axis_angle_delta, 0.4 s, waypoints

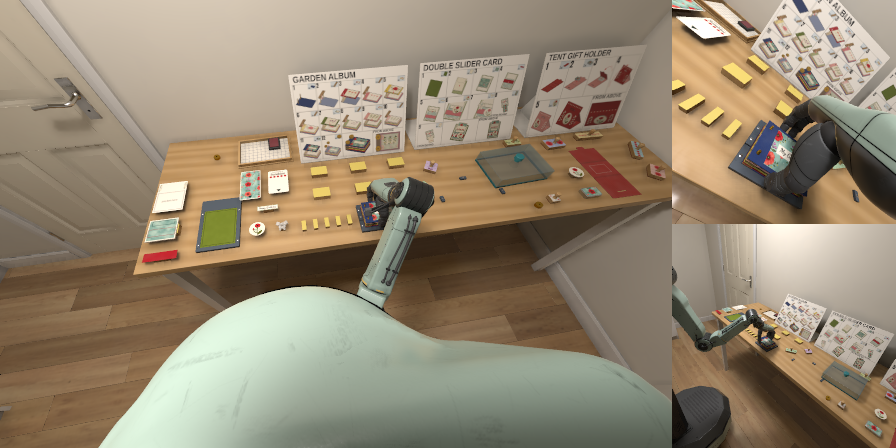R 508 -310 43, 2 -1 -100, 99 -16 2, 79, tips 20 7 148, 31 105 150, 8 105 150, -14 50 69. Base. Head -19 58. Camera 95 -23 720, 51 -18 -84, -33 -94 0

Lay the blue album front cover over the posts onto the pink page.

position: 0.0 0.0 0.0; gripper: 8.3; thumb: 0.0 -0.3 0.0; index: 0.0 0.3 0.0; middle: 0.0 0.3 0.0; ring: 0.0 0.0 0.0
